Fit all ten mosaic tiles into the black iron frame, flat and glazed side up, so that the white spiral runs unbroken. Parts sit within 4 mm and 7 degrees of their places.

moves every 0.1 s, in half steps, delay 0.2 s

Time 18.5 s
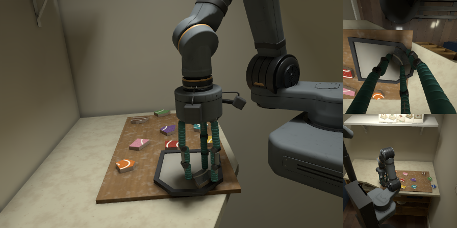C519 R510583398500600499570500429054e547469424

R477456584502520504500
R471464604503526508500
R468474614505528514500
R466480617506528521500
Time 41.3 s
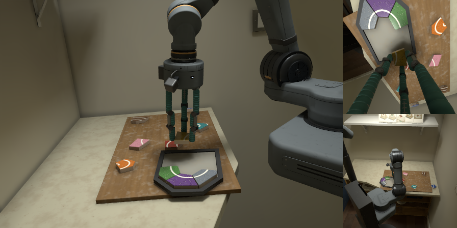C519 R497576427490599503409492460045e552471439

R471526467495494490500e445528483
R486524481493496483500e449526490
R497514494495498488500
hold
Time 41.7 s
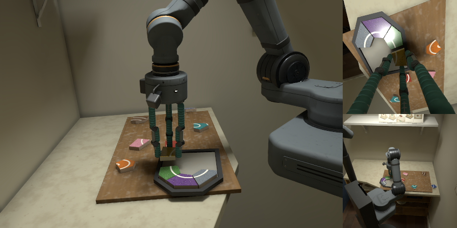C519 R491581418498600500410498456045e539476434

hold
hold
hold
R500500500
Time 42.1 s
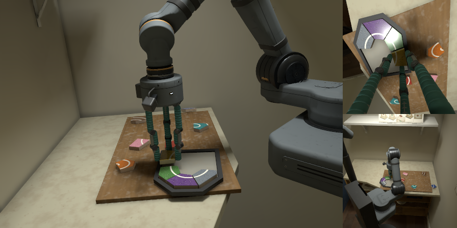C519 R491582418500600500410499455045e538476433

R502502500
R502504500
R500508500
R498510500
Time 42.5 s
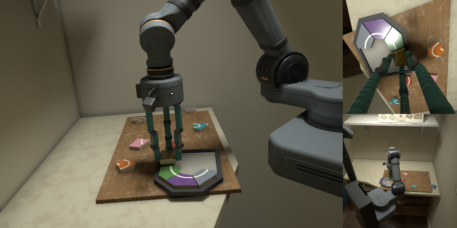C519 R491582418500600500410500455045e538476433

R500510500
R502508500
R500508500
R500508500
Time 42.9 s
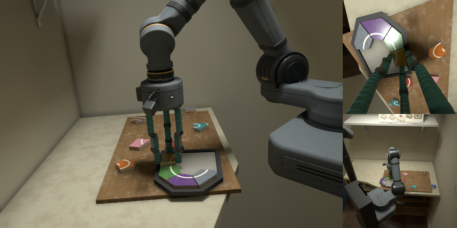C519 R491584418500600500410500456045e537477433

R500508500
R500508500
R500506500500500500510
R500504500500500500506
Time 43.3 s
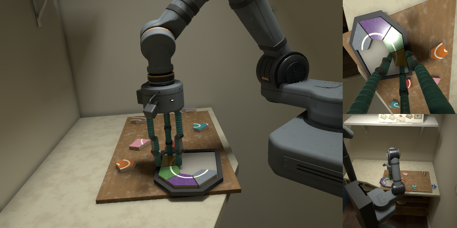C519 R491586418500600500410500455045e536477433

R500500500
hold
hold
hold
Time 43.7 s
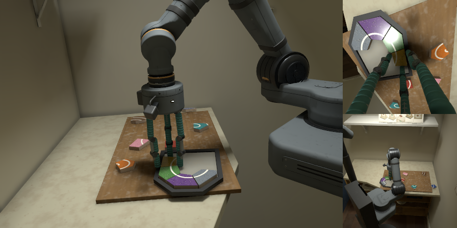C519 R491586418500600500410500455051e536477433

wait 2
R498484500
R499466506500500502484
R503456532503504510500
R508456565506510521500
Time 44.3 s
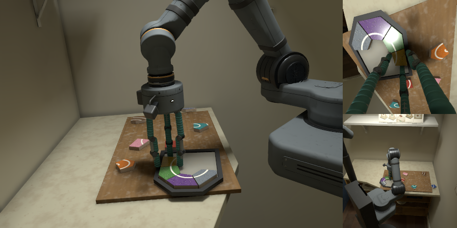C519 R490584418500600500410499455051e538476434

R514460596508516527500
R516466616510522529500
R517474624510524523500
R517478624509524517500
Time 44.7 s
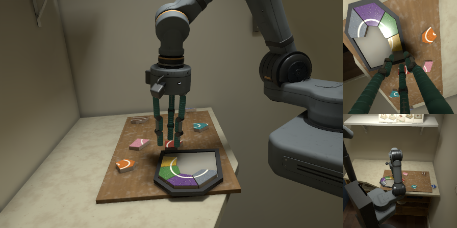C519 R492575434484599505408486463035e556470443

R517484626509524515500
R519490626509524513500
R521492628511522511500
R519494628511522511500
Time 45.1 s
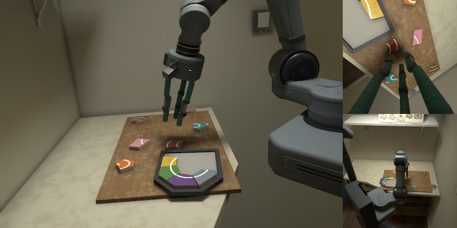C519 R496571462472595515405475479035e568469451

R519498626507524509500
R519502626506524505500
R521506628502524500500
R519508626500524500500
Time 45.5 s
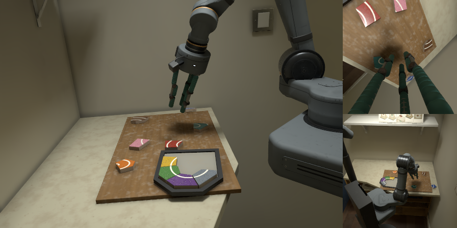C519 R501570489469592525405469494035e570470457

R521514626500524500500
R520518622500522502500
R517524606500520502500
R513526583500518502500
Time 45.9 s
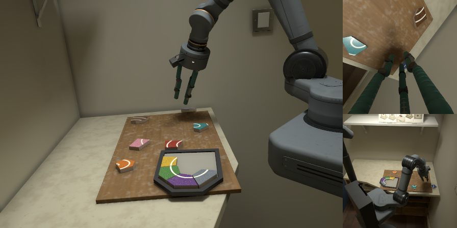C519 R505572517474592529405470511035e566474469

R507526555496512498500
R503522530492508495500
R501514514494504495500
hold
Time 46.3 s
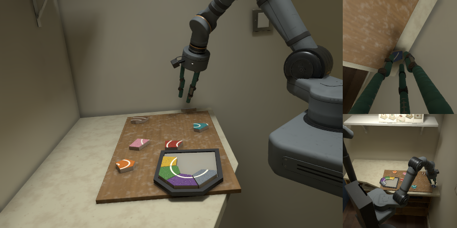C519 R508578533478593529407471523035e562479478

R498500498
hold
hold
hold
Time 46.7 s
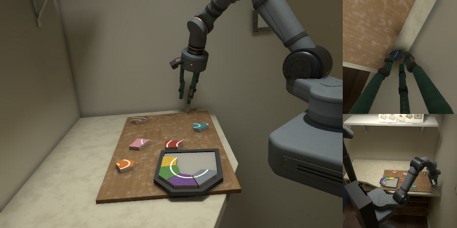C519 R508579534479594528407472525035e561480479

R499514510500500500478
R498528518
R498530520
R499524514
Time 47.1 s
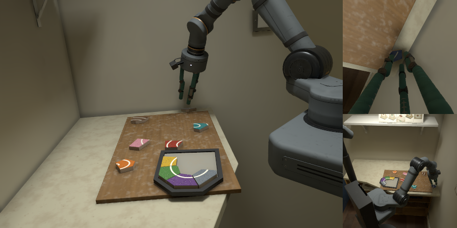C519 R508581535480594528407473524034e560482481

R500518502
R501518492
R499510488
R499506486
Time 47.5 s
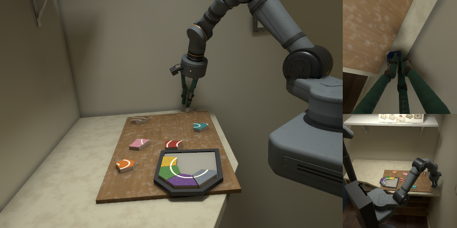C519 R508586537479594528407473525013e559483483

R498502482
R498500474
R501500470
R500500472
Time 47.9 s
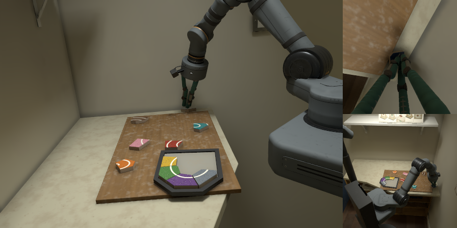C519 R508587534479594528407472525011e559482481

R500504474
R500504474e507498489
R502502472
R502502474
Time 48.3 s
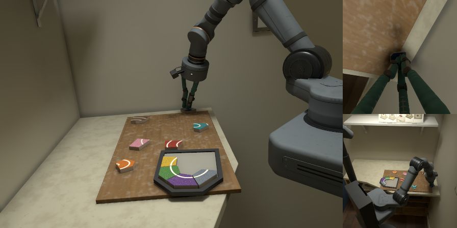C519 R508586528479594528407472524011e560481478

R500494482
R499482488500500500532
R500462496
R502454500
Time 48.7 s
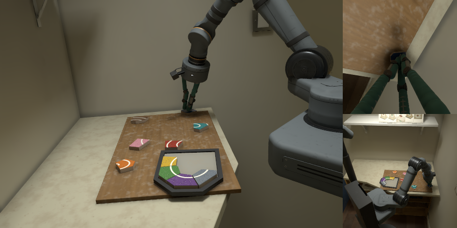C519 R508585523479594528407472524012e561479475

R500468502
hold
hold
R500500500
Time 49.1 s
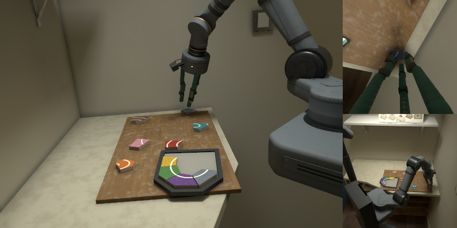C519 R508578523479594528407472524042e564477473

R500500500498502500524
R500500502488512497500
R497498506479524492500
R494500505471534489500
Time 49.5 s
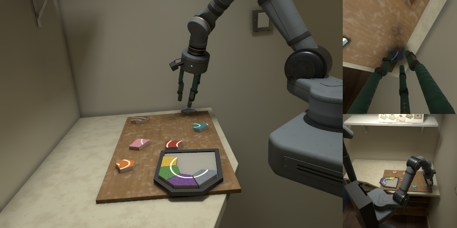C519 R508578523480594527407473526047e562477474

R494502505469540487500
R497504506471532483500
R500504502475520482500
R500504500485510489500
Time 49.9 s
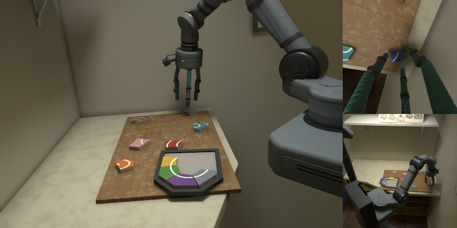C519 R507578524493599509416489553070e552484482

R500502498
hold
R502498498
hold
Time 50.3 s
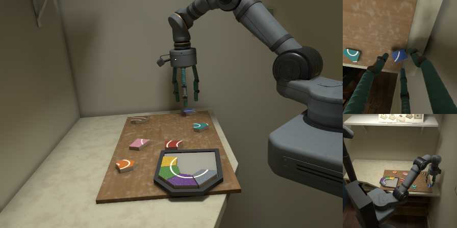C519 R507579524500600500419500559070e548488485

hold
R500516500
R500534500500498500495
R500540498
